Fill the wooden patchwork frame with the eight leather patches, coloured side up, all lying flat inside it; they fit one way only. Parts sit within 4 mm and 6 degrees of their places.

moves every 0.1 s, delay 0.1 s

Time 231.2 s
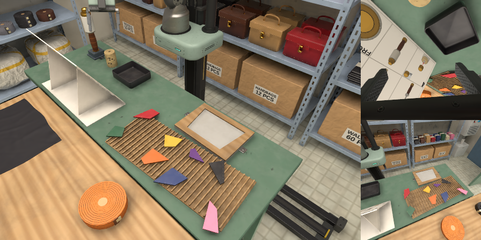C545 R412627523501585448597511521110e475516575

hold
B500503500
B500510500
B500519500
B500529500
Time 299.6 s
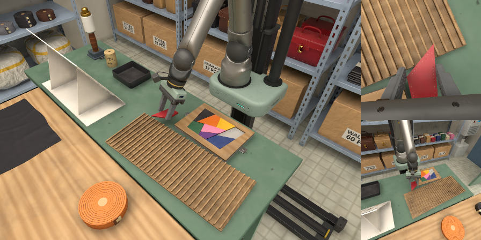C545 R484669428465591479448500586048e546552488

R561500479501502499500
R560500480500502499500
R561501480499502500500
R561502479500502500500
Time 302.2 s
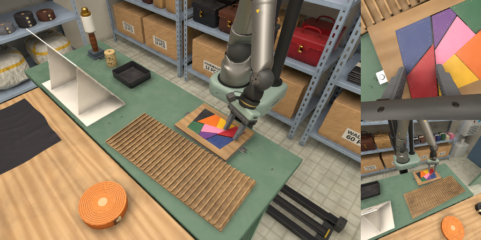C545 R542675408465592480454501589048e563553479

R500500500500500500510
R500500500500500500505
hold
hold
hold
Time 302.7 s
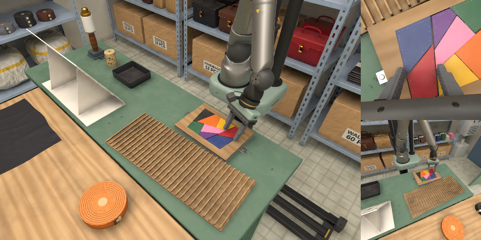C545 R543675408465592480454501589053e563553479

hold
R500488500
R500474502499500500505
R501459510497499497500
R502451520496497493524
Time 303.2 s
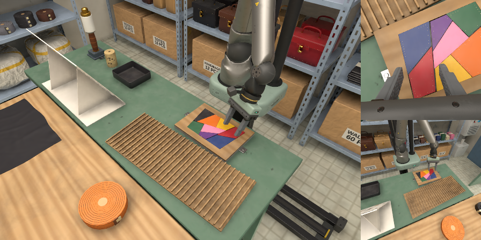C545 R543668409465592479454503589058e563552484

R503453535493494487500
R503462544491492484524
R503477535492494487500
R503493520496497492504
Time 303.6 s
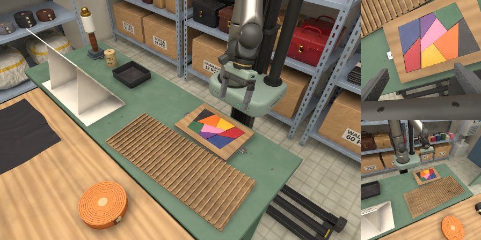C545 R544648426488593465448524582106e564550524

R501500508499499496500
R500500504
hold
R500500501500500500500
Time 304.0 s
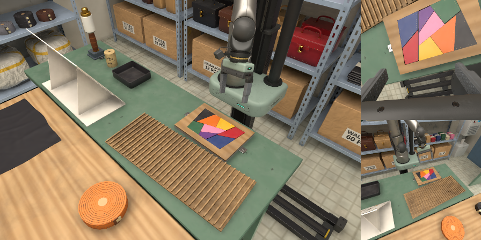C545 R544648428491593464448527581110e564550527

hold
R500500500
hold
hold
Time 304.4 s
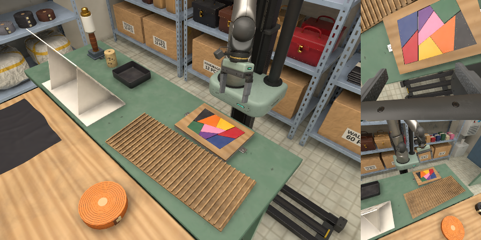C545 R544648428491593464448527581110e564550528

hold
hold
hold
hold
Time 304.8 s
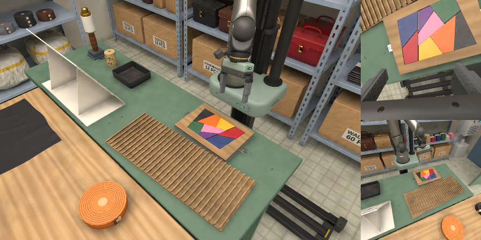C545 R544648428491593464448527581110e564550528

hold
hold
hold
hold
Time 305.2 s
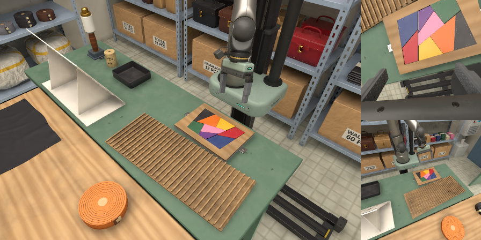C545 R544648428491593464448527581110e564550528

done
